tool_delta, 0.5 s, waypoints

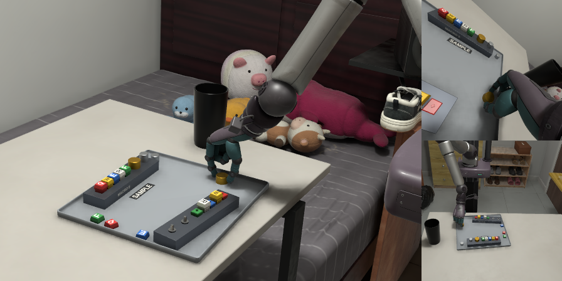R 57 651 1272, 0 100 0, -79 0 61, 15, tips 15 26 124, 15 67 126, 6 43 74, -9 40 66, -21 39 59. Base. Camera 675, 2 41 91, 100 -5 0

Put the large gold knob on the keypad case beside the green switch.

R526491469500500500496t500502500i500496500m500500498r500500499l500500499
